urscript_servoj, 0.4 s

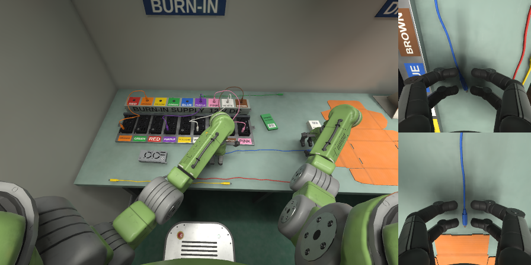R joints 38 25 25 53 46 -129 8, 498 -526 15, 0 0 -100, 100 1 0, 21, tips 18 -19 131, 18 18 130, -18 18 130, -18 -18 131. L joints -36 -4 62 44 45 -127 79, 452 -71 15, 0 0 -100, -100 4 0, 20, tips 19 18 130, 18 -18 130, -18 -18 131, -18 18 131. Torso joints 680. Base. Camera 106 -1 716, 57 1 -82, 2 -100 0
servoj([0.6649, 0.4353, 0.4404, 0.9262, 0.8104, -2.2551, 0.1378]) # right
rq_move(213) # right
set_thumb([0.018, -0.019, 0.131]) # right
set_index([0.018, 0.018, 0.130]) # right
set_middle([-0.018, 0.018, 0.130]) # right
set_ring([-0.018, -0.018, 0.131]) # right
servoj([-0.6263, -0.0674, 1.0779, 0.7684, 0.7873, -2.2214, 1.3778]) # left
rq_move(214) # left
set_thumb([0.019, 0.018, 0.130]) # left
set_index([0.018, -0.018, 0.130]) # left
set_middle([-0.018, -0.018, 0.131]) # left
set_ring([-0.018, 0.018, 0.131]) # left
set_torso([0.680])
set_base([0.000, 0.000, 0.0000])

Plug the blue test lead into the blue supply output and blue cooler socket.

servoj([0.6612, 0.4291, 0.4347, 0.9297, 0.8017, -2.2415, 0.1327]) # right
set_ring([-0.018, -0.019, 0.131]) # right
servoj([-0.6262, -0.0277, 1.0676, 0.7143, 0.7599, -2.1735, 1.5368]) # left
rq_move(210) # left
set_thumb([0.019, 0.019, 0.130]) # left
set_base([0.000, 0.000, 0.0001])
